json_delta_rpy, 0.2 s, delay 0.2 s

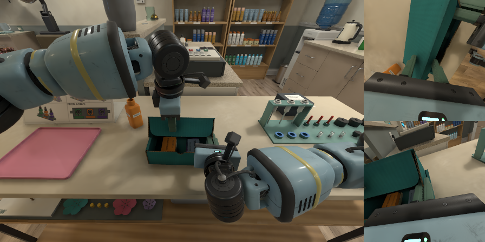R 558 -93 896, 97 -5 -23, -7 -100 -4, 2. L 571 29 952, 22 0 -98, -98 -2 -22, 41. Base. Camera 229 0 1226, 78 0 -62, 0 -100 0

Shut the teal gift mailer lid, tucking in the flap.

{"right": {"position": {"x": 0.4, "y": 0.3, "z": -0.1}, "rotation": {"roll": 0.1, "pitch": -0.1, "yaw": 0.1}, "grip": 0.20}, "left": {"grip": 0.35}}
